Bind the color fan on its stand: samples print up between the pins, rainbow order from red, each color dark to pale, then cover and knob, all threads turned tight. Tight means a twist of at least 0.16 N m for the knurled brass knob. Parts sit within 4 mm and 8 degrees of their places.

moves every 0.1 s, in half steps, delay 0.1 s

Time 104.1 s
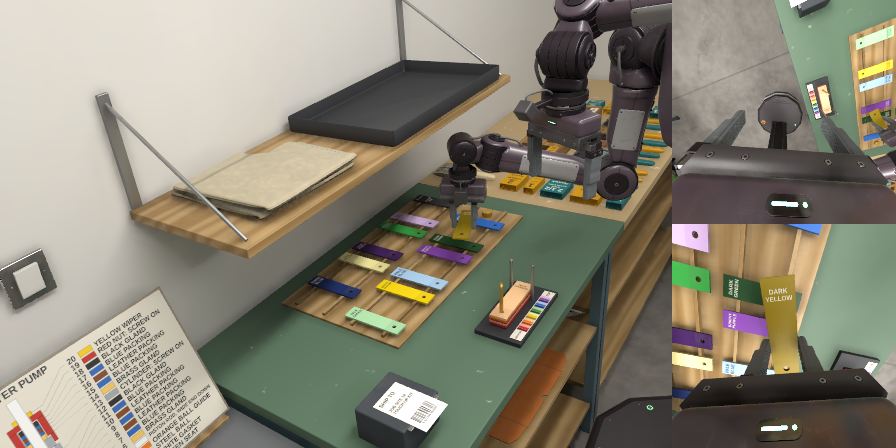C527 R557697603500600501593501464039e643664586 L579617489500600500454500589110e650542464

R529468387498522500500
R529478387498520500500
R527488385500516500500
R528496383500512498500e502500498
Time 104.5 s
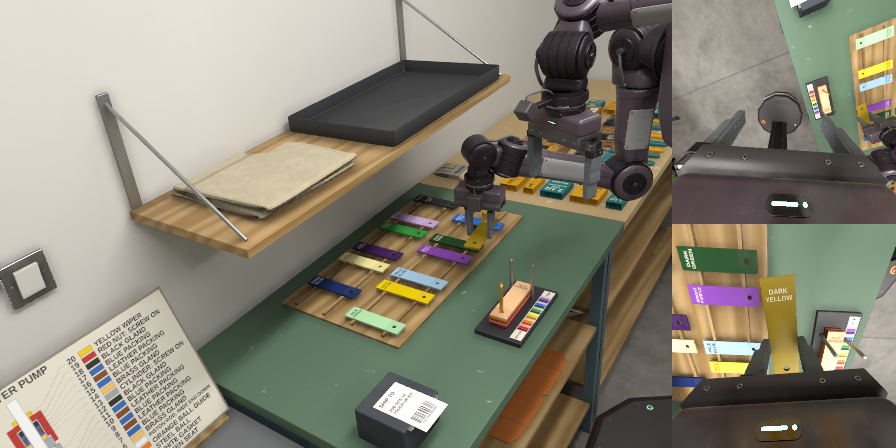C527 R563691578500600500586500449039e649664585 L579617489500600500454500589110e650542464

R528500383500512500500e497498493
R527500385498510500500e489498494
R525500399498510500500e483500494
R521502417500508500500e481500492
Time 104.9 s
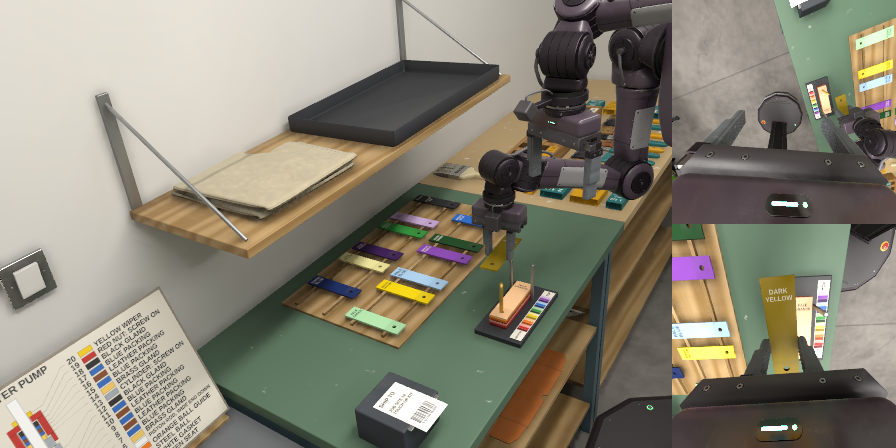C527 R568691553500600500581500442039e649664585 L579617489500600500454500589110e650541464

R515508446500504500500e487500495
R508514473e491500502
R504510491
R502502498500502502500
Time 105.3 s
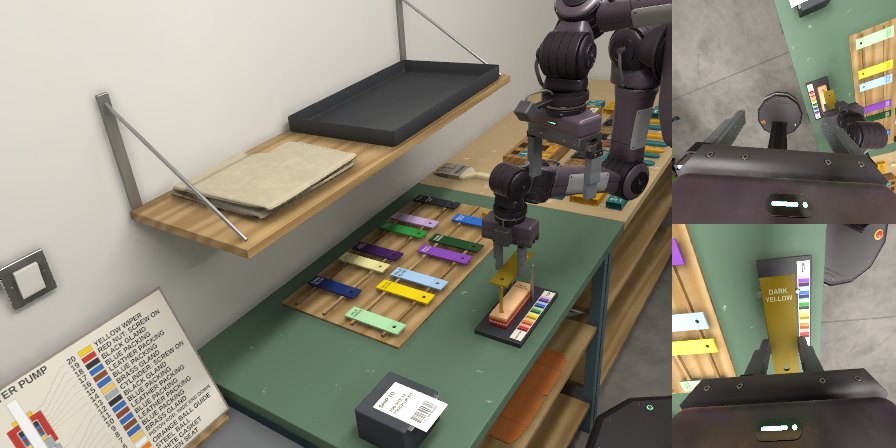C527 R571693542500600500579500439039e647664585 L579617489500600500454500589110e650542464

hold
R502498500500500500500
R502498500
R502500502
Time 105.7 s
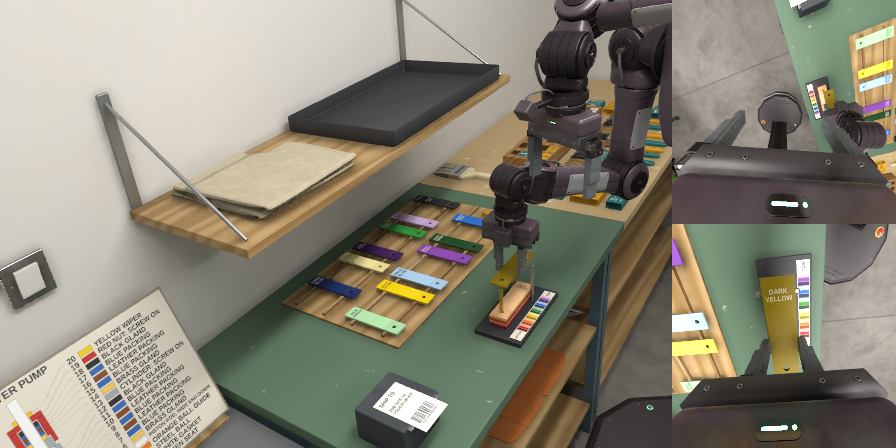C527 R571693542500600500579500438039e647664586 L579617489500600500454500589110e650542464

R503502505
hold
hold
hold
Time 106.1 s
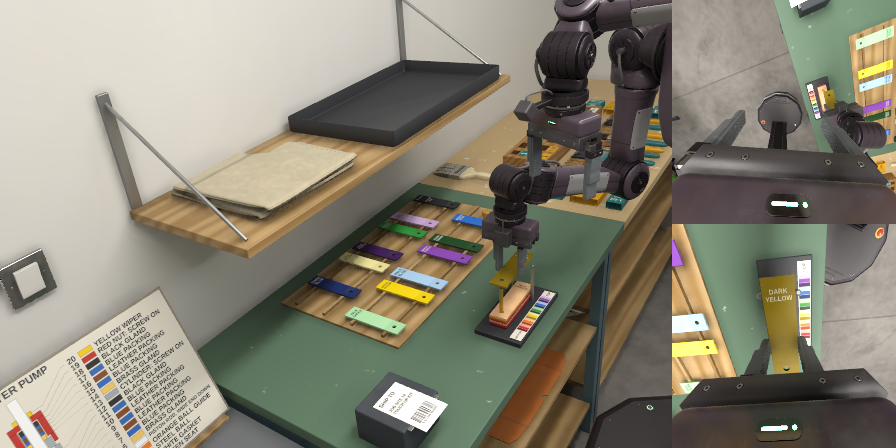C527 R571694543500600500579500439039e647664586 L579617489500600500454500589110e650542464

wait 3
R502500502
hold
R502500500
hold
hold
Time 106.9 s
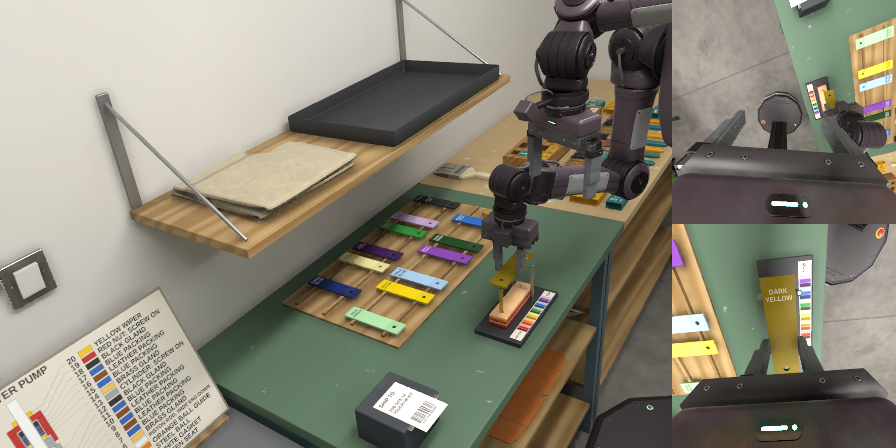C527 R571694543500600500579500439039e647664586 L579617489500600500454500589110e650542464

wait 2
R504502499
R504506499
R502508498
R502510500
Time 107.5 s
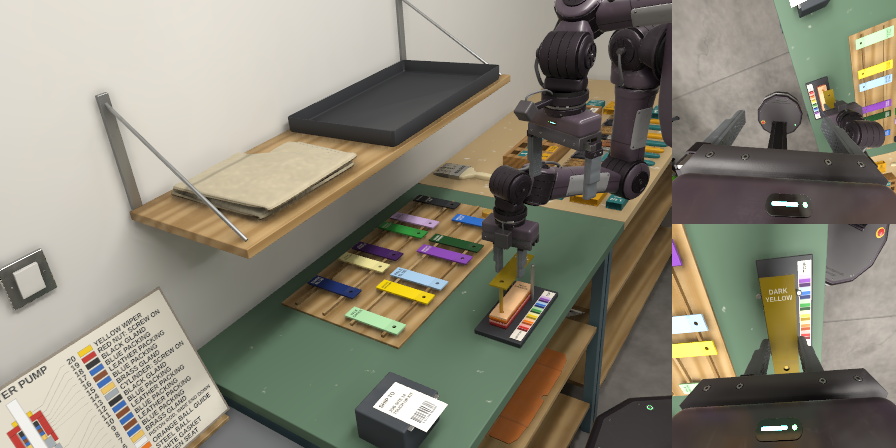C527 R571695543500600500579500438039e648664586 L579617489500600500454500589110e650542464

R502510500
R502510500
R502508498
R502508498e493500507
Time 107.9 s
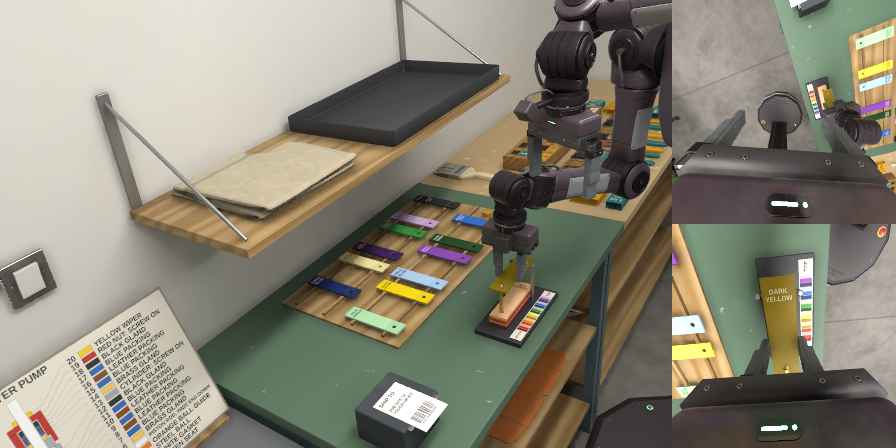C527 R571698543500600500579500439039e648664586 L579617489500600500454500589110e650542464

R502508500
hold
R504500501
hold
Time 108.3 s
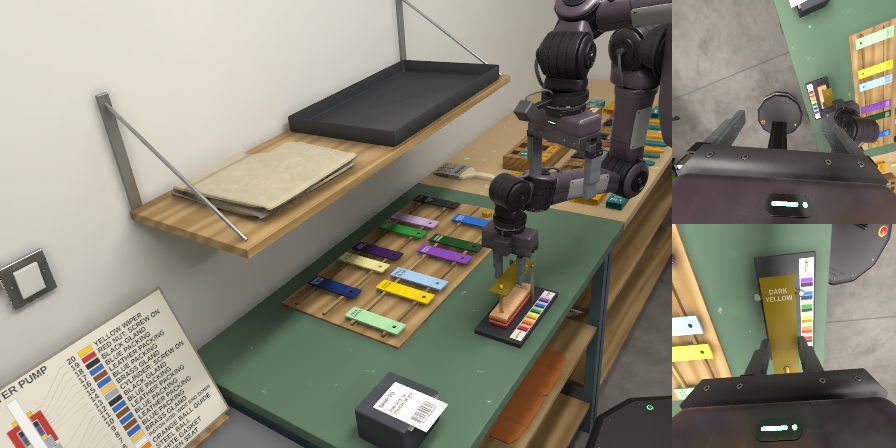C527 R571699543500600500579500439039e648664587 L579617489500600500454500589110e650542464

hold
R502516500
R502536500
R502550500
